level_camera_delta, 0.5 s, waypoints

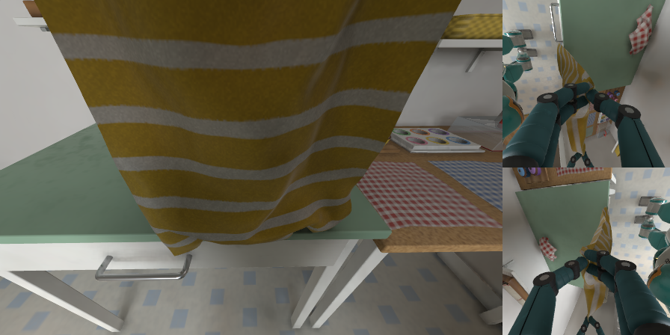R 125 -136 145, -21 92 34, 0 35 -94, 0, tips 0 -7 145, 12 5 147, -12 6 146. L -120 -136 145, 20 92 35, -1 -35 94, 0, tips 0 9 145, 12 -3 146, -12 -3 146. Base. Head 0 36. Camera 1062, 0 58 81, 100 0 0

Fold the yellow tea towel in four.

R500526502500500500500t500521488i500483491m500485492 L500525503500500500500t500479488i500514492m500518491 B500500500
